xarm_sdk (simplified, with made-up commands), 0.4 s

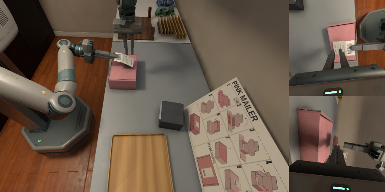R 594 30 142, 98 -5 -17, 17 -1 99, 0. L 675 25 180, 3 0 -100, -100 5 -3, 19. Base. Camera 685 -613 660, 9 58 -81, 100 -6 6
right.set_servo_cartesian([593.7, 29.8, 142.4, 99.8, -0.1, 87.3])
right.set_gripper_position(2)
left.set_servo_cartesian([674.9, 25.1, 180.4, -178.5, -0.1, -92.9])
left.set_gripper_position(128)
base.move(0.0, 0.0, 0.0)

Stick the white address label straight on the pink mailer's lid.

right.set_servo_cartesian([590.7, 28.5, 115.0, 99.8, -0.1, 87.4])
right.set_gripper_position(0)
left.set_servo_cartesian([675.0, 23.7, 142.9, -178.5, 0.0, -92.9])
